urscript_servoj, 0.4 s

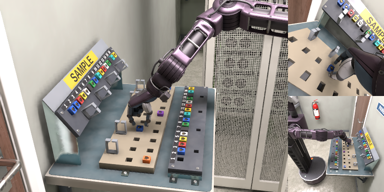R joints 99 19 -121 84 61 -50 82, 609 -34 47, 0 0 -100, 100 3 0, 16, tips 13 20 105, 13 59 106, 5 36 63, -8 33 56, -18 33 51. Torso joints 656. Base. Camera 380 789 597, 22 -85 -47, -97 -23 -5
servoj([1.7304, 0.3283, -2.1190, 1.4669, 1.0622, -0.8656, 1.4345])
rq_move(206)
set_thumb([0.013, 0.020, 0.105])
set_index([0.013, 0.059, 0.106])
set_middle([0.005, 0.036, 0.063])
set_ring([-0.008, 0.033, 0.056])
set_little([-0.018, 0.033, 0.051])
set_torso([0.656])
set_base([0.000, 0.000, 0.0000])

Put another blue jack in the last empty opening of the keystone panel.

servoj([1.6948, 0.3225, -2.1224, 1.4509, 1.0256, -0.8540, 1.4542])
rq_move(205)
set_little([-0.018, 0.032, 0.050])
set_base([0.000, 0.000, -0.0001])
